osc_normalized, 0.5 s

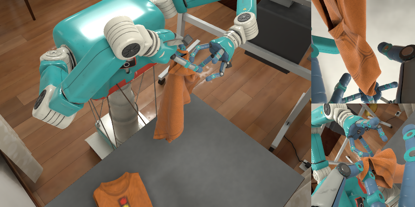R 444 -54 1329, 8 78 -62, -15 -60 -78, 0, tips 0 -3 123, 75 0 122, 0 4 127, -84 0 118. L 461 29 1213, -1 -97 -25, 85 12 -51, 61, tips 0 37 123, 93 0 111, 0 -38 123, -93 0 111. Base. Camera 800 -471 1841, -43 39 -81, 68 74 0

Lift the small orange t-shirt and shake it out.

[0.000, 0.000, 0.000, 0.000, 0.000, 0.000, 1.00, 0.000, 0.000, 0.000, 0.000, 0.000, 0.000, 0.000, 0.000, 0.000, 0.000, 0.000, 0.000, -0.018, -0.177, -0.060, 0.000, 0.000, 0.000, 0.02, 0.000, 0.000, 0.000, 0.000, 0.000, 0.000, 0.000, 0.000, 0.000, 0.000, 0.000, 0.000, 0.000, 0.000, 0.000]
